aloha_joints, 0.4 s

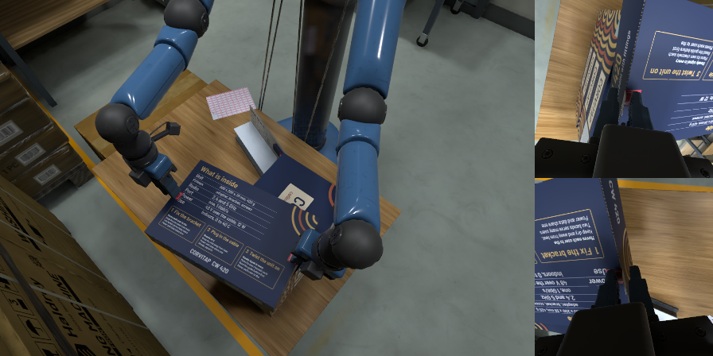R joints -19 59 37 13 -93 14, 686 52 984, -4 23 -97, 11 -97 -23, 16. L joints 25 48 57 20 -111 -12, 643 398 984, 4 -34 -94, 11 -93 34, 16. Torso joints 695. Base. Camera 850 471 1694, -40 -31 -86, -59 80 -1
[0.437, 0.842, 1.001, 0.358, -1.933, -0.204, 0.17, -0.338, 1.036, 0.638, 0.233, -1.628, 0.242, 0.17, 0.695, 0.000, 0.000, 0.000]

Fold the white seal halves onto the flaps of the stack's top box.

[0.436, 0.847, 0.967, 0.361, -1.911, -0.210, 0.17, -0.333, 1.029, 0.630, 0.248, -1.607, 0.232, 0.17, 0.694, 0.000, 0.000, 0.000]
